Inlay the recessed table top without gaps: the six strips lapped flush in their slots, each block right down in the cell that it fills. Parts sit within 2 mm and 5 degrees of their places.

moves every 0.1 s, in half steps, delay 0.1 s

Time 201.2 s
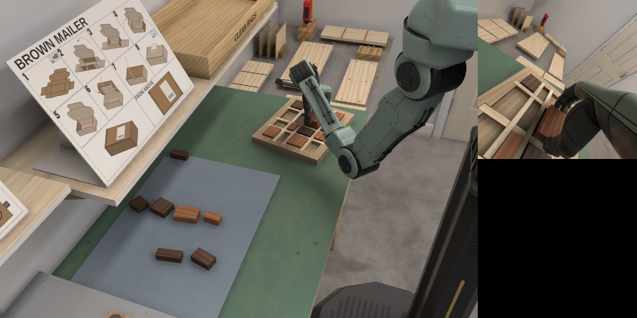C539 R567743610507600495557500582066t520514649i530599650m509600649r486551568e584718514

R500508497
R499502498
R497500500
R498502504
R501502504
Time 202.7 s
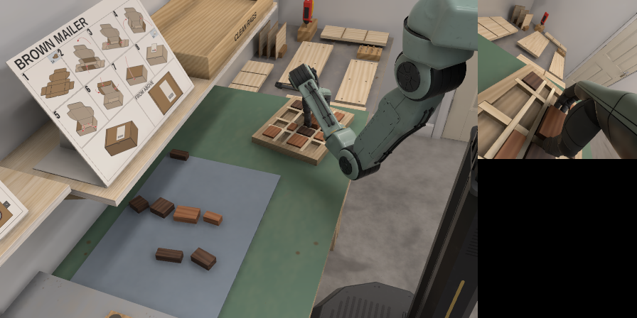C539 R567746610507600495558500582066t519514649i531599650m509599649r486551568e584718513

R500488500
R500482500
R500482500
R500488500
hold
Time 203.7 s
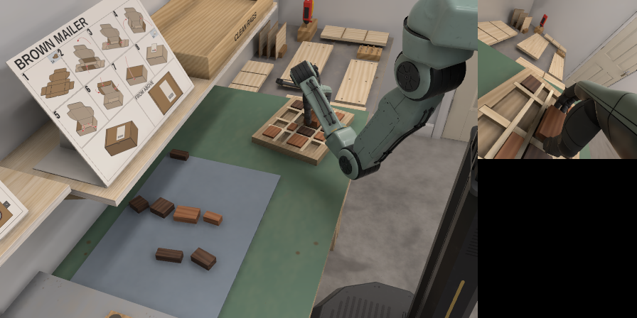C539 R566743610504600497558500582066t519514649i531599650m509600650r486551568e585718513

R502510499502498503500
R502510499t503530495m499486498
hold
R499502498
R497502500
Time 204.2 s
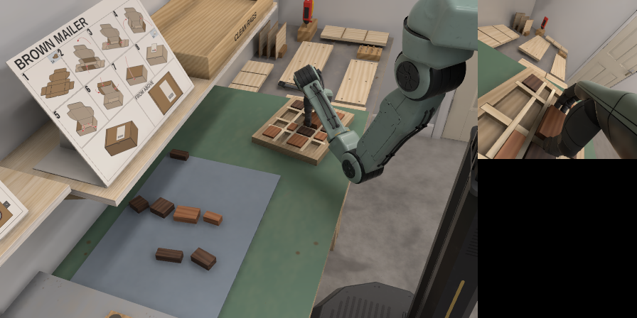C539 R567745610501600499556500583066t520514649i530599650m508599650r486551568e587720510

R498502501
R500502503
R501502502
R504500499
R503500498
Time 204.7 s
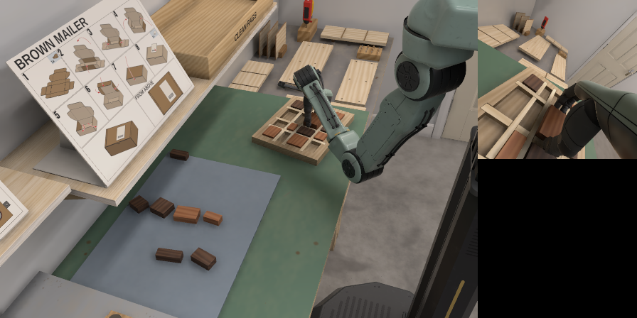C539 R566746610501600499556500583066t520514649i530599650m508599650r486551568e586720511

R499500498
R499502498
R500504500
hold
hold
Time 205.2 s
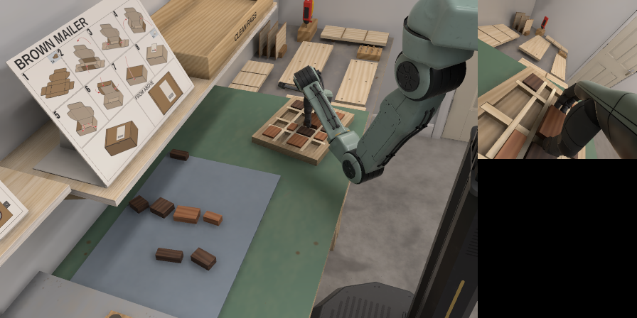C539 R567746610501600499556500583066t520514649i530599650m508599650r486551568e587720510

hold
Rt501515499i500492500m500493499
Rt499500500i500499500m500499500
Rt500499500i500501500m500501500
hold
R499500498t500499500i500501500m500501500
hold
Rt500494500i500504500m500504500r500500501
Rt500491500i500506500m500506500r500498505
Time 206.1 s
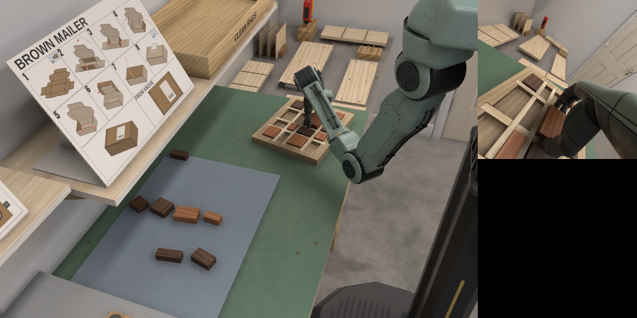C539 R567746610501600499557500582070t520513649i531602650m508602650r486551568e587720510

Ri500504500m500504500r500499506
Rt500490500i500499500m500500499r500499507
R498494497t500502500i500495500m500495500r500499508
R495484494500498500500t500507500i500492500m500492500
R491478487500494500500t500510500i500491500m500490500r500499503
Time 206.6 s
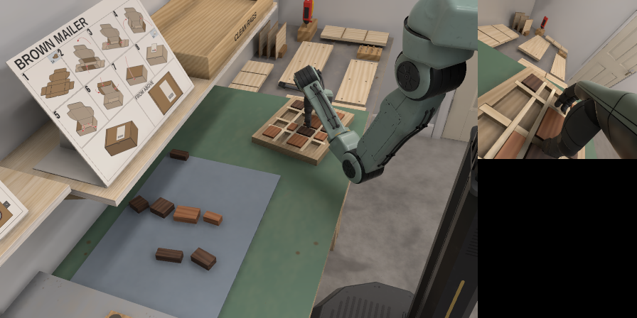C539 R567746610501600499557500582073t520512649i531604650m508605650r487549577e587720510

R485480476500486500500t500510500i500490500m500490500
R480486465500480500500t500502500i500494500m500494500
R473492456500474500500t499502500i500495500m500495500
R467498447500470500500t500500499i500499500m500499500
R463500443500468500500t500510498i500495499m500495499r500500498
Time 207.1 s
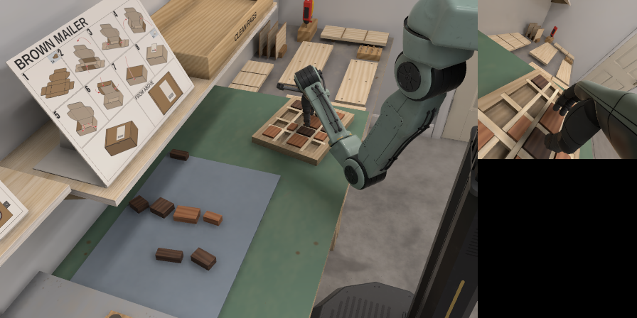C539 R562741602501600500543500590051t520521649i531592650m508592650r487548580e588722505

R462500437498464501500t500501500i500497500m500498500r500500499
R462500437498464501500t500504500i500497500m500497500
R462500437498464501500t501511499i499494500m500494499r500500497
R462500437498462501500t500498500i500501500m500500501r500500501
R462502437498464501500m500502501
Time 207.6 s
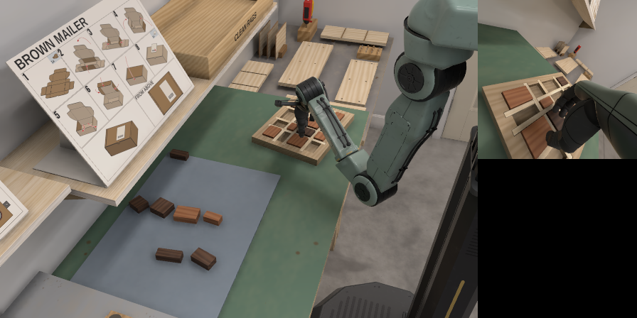C539 R551741586502600501511499599037t520530648i530586650m508587649r487548578e593725492

R461502437498464501500t499492501
R461500437498464501500
R461500437498464501500
R461500437498462501500
R459500436498462501500
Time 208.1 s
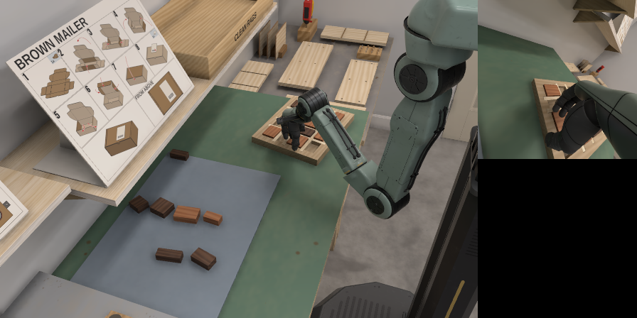C539 R540741568502600501477500597045t519524649i531589650m508588650r487548580e599727481

R460502438498464501500
R461502437498464501500
R462500437498464501500
R462500437498464501500
R460500435498462501500
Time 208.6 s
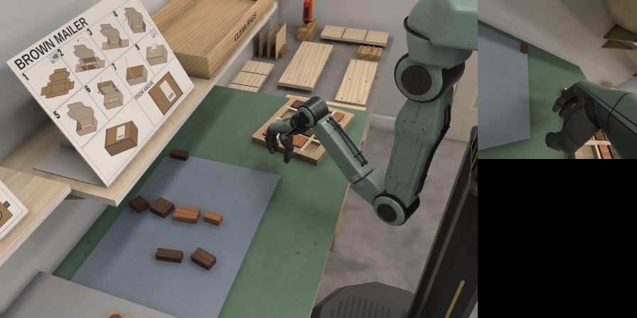C539 R529741550501600502444500583046t519524649i531589650m508588650r487548580e603727476

R459500436498462501500
R460500438498464501500
R462502437498464501500
R462502437497464500500
R461500437496464501500
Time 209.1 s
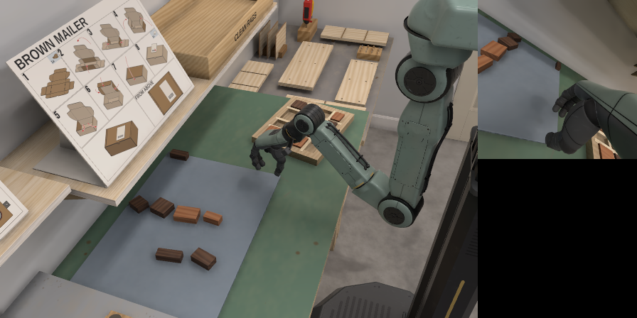C539 R518741533501600502419499559046t519524649i531589650m508588650r487548580e606727474

R460500438497462502500
R460502438498462501500
R460500438498464501500
R459500436497464500500
R460500438497464500500
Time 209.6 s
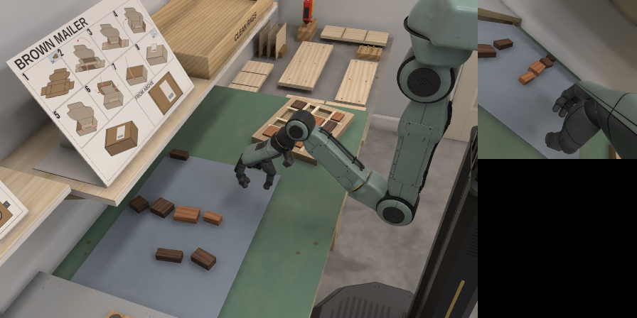C539 R509741517500600502405500530046t519524649i531589650m508588650r487548580e604727476

R460500438498464501500
R462500437498464501500
R462500437497462500500
R459500436497462500500
R457500437498464501500
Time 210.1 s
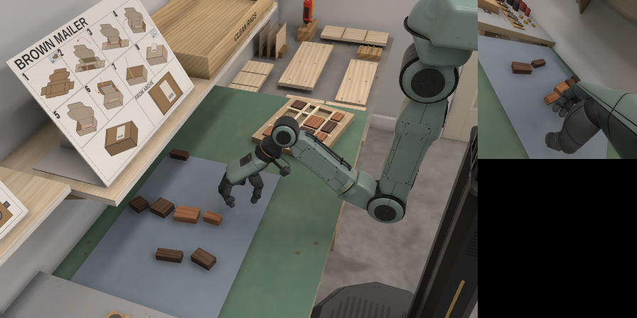C539 R497741497500600501400500492046t519524649i531589650m508588650r487548580e596727479

R460500438498464501500
R462500437497464500500
R460500438497464500500
R458500439498464501500
R459500436498464501500
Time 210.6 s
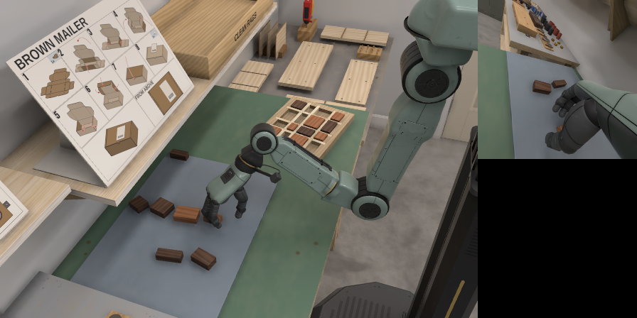C539 R486741480500600501409501458046t519524649i531589650m508588650r487548580e585725480

R460498435498464501500
R461498439498464501500
R462500444499466498500
R466502450499470498500
R474502457498476501500
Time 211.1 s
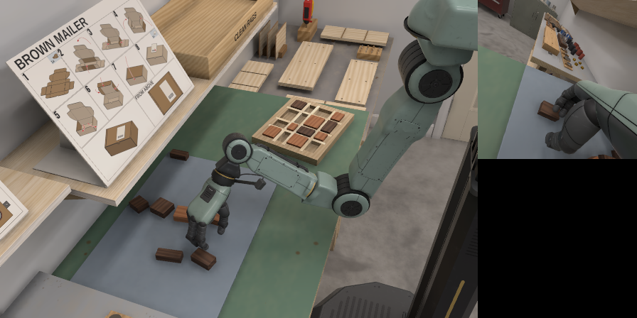C539 R475741463500600501429501430046t519524649i531589650m508588650r487548580e570721480

R481504467498482501500
R486506478498488501500
R492508489498492501500
hold
hold
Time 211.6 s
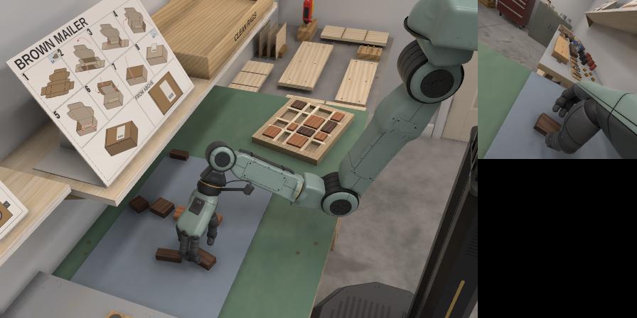C539 R470743455500600501441500419046t519524649i531589650m508588650r487548580e563719478

hold
R500516500500502500500
R499530498
R499530498
R500522500
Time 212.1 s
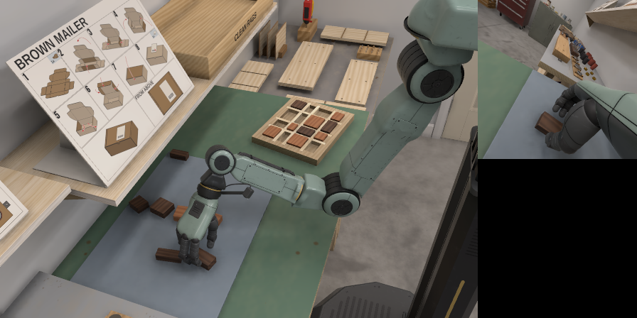C539 R470746454500600500441500419046t519524649i531589650m508588650r487548580e564719478

hold
hold
R500500500
Rt500505500i500497500m500496500
Rt500506500i500496500m500494500
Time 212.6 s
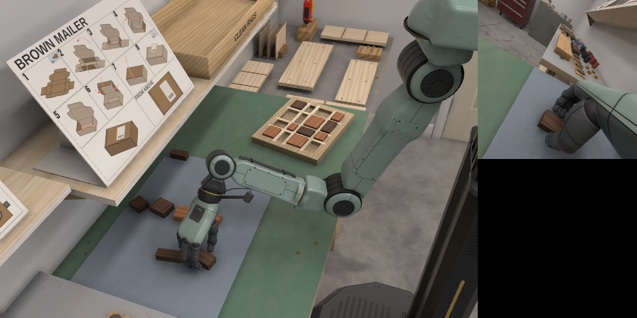C539 R470749454500600500441500419045t519524649i531589650m508588650r487548580e565720478

Rt500506500i500496500m500494500
Rt500504500i500496500m500494500
Rt500499500i500496500m500499499
Ri500496500m500500499
Ri500496500
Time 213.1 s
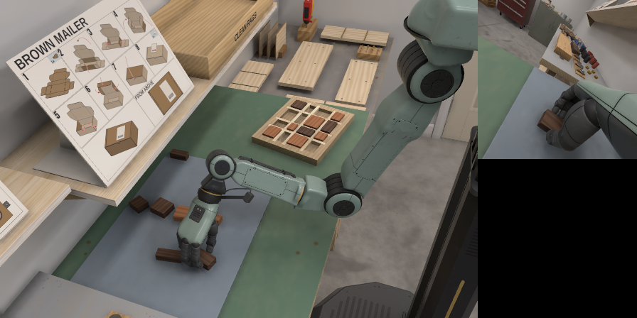C539 R470749454500600500441500419035t519528649i531583650m508582650r487548580e565720478

Rt501508499i500499500m500496499r500500499
Rt502519496i499495499m500491498r500500497
Rt503528492i499490497m499487496r500500496
Rt502528491i498487496m499486495r500500496
Ri498486496m499485495r500500497
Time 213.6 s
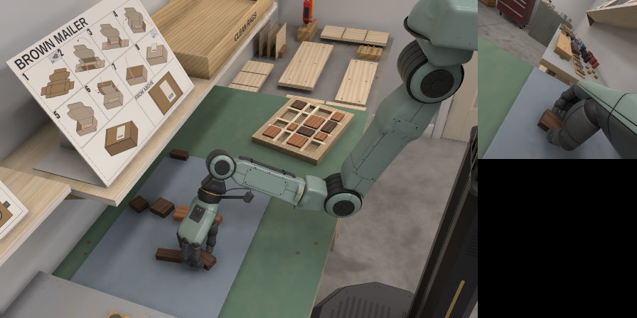C539 R470749454500600500441500419031t520531648i531582650m508581650r487548576e565720478

Rt502527492r500500497
Ri499486496r500501497
Rr500501497
R500492500r500501497
R500480500
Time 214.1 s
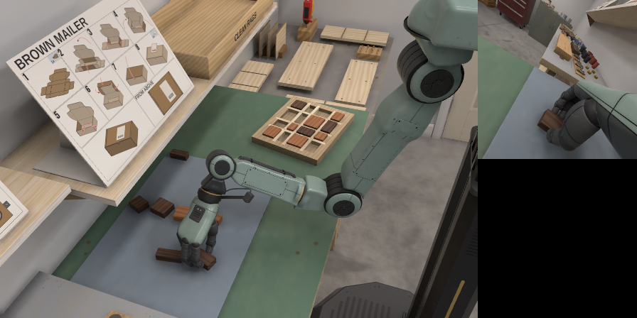C539 R470749454500600500441500419031t520531648i530581650m508581650r487549571e565720478

R502468503500502500500r500501497
R508460511499504498500
R521464529499510498500
R536480550500518500500t501527492r500501499
R552494569500524500500
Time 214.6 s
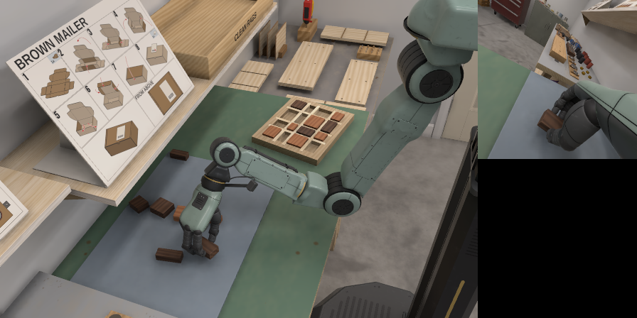C539 R473741459500600500436500423031t520531648i531581650m508581650r486551568e565720479

R560498580500528500500
R564500585502530499500
R564502585500532497500
R564502585500532497500
R565502586502530499500
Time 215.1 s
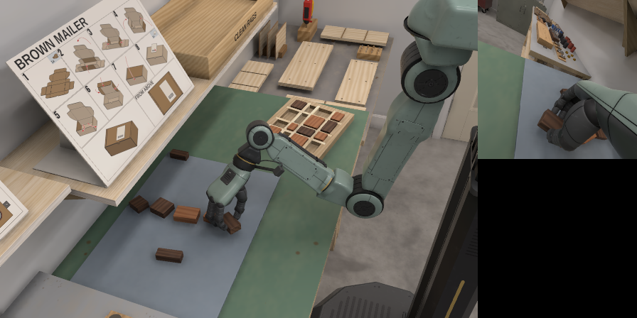C539 R490740481499600499417499444031t519531648i531581650m508581650r486551567e583725482

R565500586502530499500
R565500586500530497500
R565502586500530497500
R565502586502532499500
R564502585503532498500
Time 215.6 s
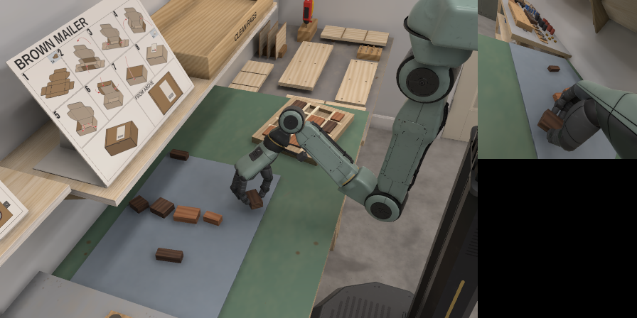C539 R508740504499600499405499470031t519531648i531581650m508581650r486551567e597727480

R564500585503530498500
R565500586502530499500
R565502586500532497500
R565502586502532496500
R565500586503530498500
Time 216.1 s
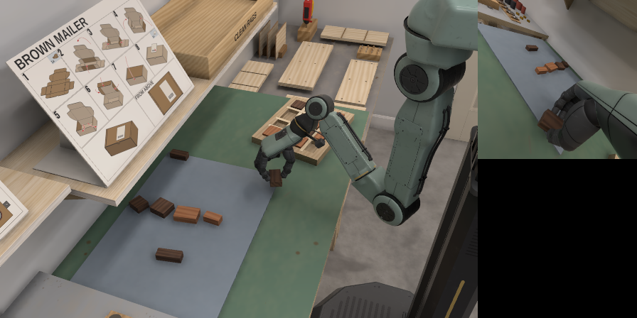C539 R526740528499600499400499500031t519531648i531581650m508581650r486551567e603727476

R565500586502530499500
R563502588500532497500
R563502588500532497500
R566502588503530498500
R564500585503530498500
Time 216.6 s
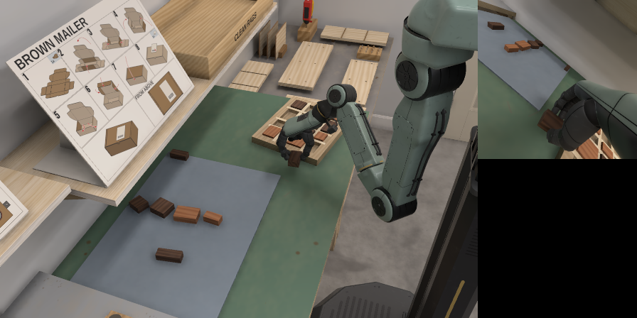C539 R544740551499600499404499529031t519531648i531581650m508581650r486551567e602727478

R559500581500528497500
R553500573500526497500
R545504562502522499500
R533506545503516498500
R521508529502510499500
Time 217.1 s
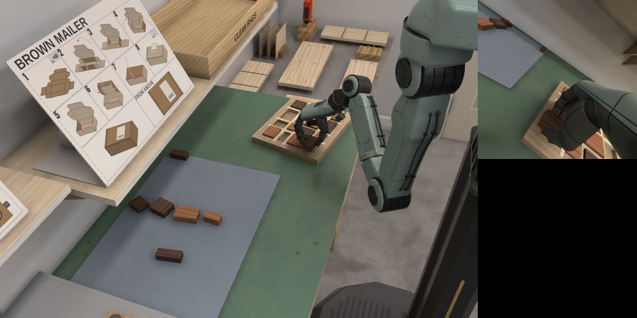C539 R559741570499600499414499550031t519531648i531581650m508581650r486551567e601726486

R512508516502506499500
hold
hold
hold
R498508501
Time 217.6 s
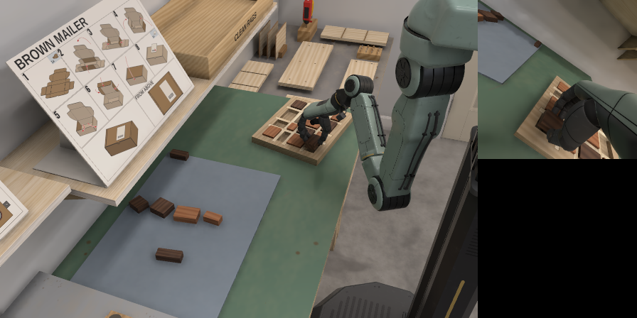C539 R561742573499600500416500554031t519531648i531581650m508581650r486551567e601726487

R498518501502500499500
R499516498
hold
R499502498
R498502501m500485494
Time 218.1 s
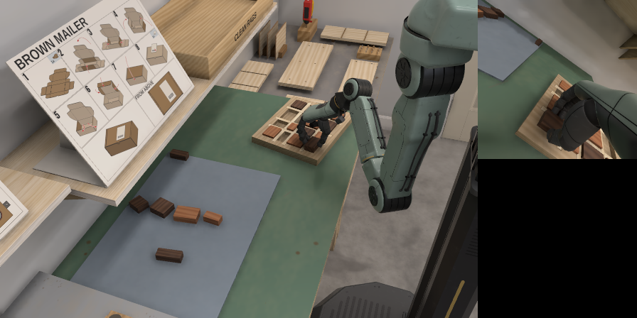C539 R561745573500600500416500554031t519531648i531581650m508581650r486551567e601726485

R500502503
R501502504
R501500502
R503500498
hold
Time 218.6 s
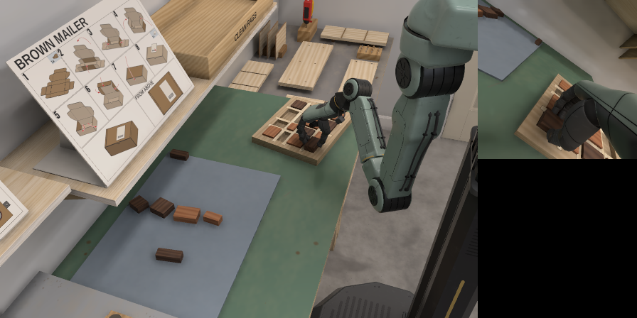C539 R561745574500600500416500554031t520531648i531581650m509581650r486551567e601726486

R500502497
R499504498
hold
R500502500
hold
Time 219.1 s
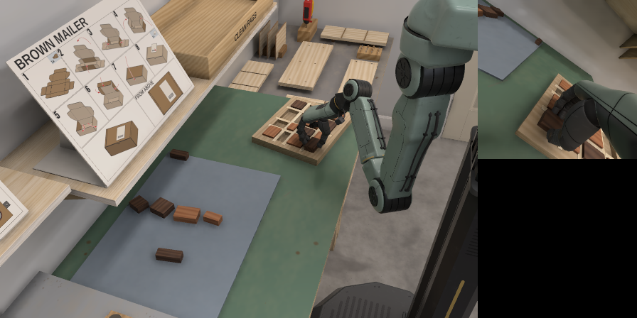C539 R561746574500600500416500554031t520531648i531581650m509581650r486551567e601726485

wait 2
Rt500514497i499493499m499492498
Rt500499500i500499500m500499500
Ri500501500m500501500
hold
Rt500500499i500501500m500501500
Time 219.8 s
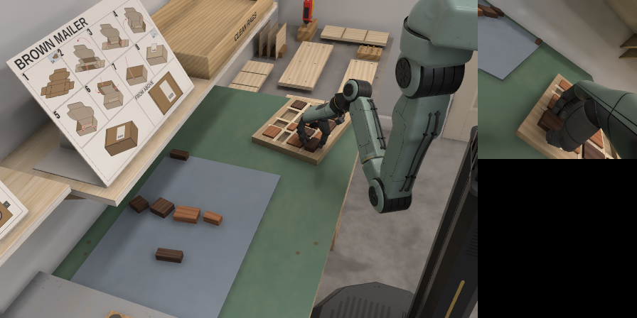C539 R561746574500600500416500554035t520528649i531583650m508582650r486551567e601726485

Ri500501500m500501500
Rt500496500i500504500m500504500
hold
Rr500498505
Rt500499500
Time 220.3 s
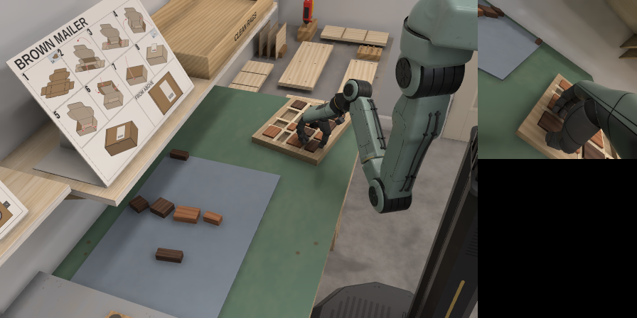C539 R561746573500600500416500554042t520525648i531586650m508586650r486551567e601726485

R499494498500498500500t500497500i500504500m500504500r500499506
R496484498t500494500i500508500m500508500r500499506
R487478492500494500500r500499506
R473480480500486500500i500503500
R458486469500478500500r500500502
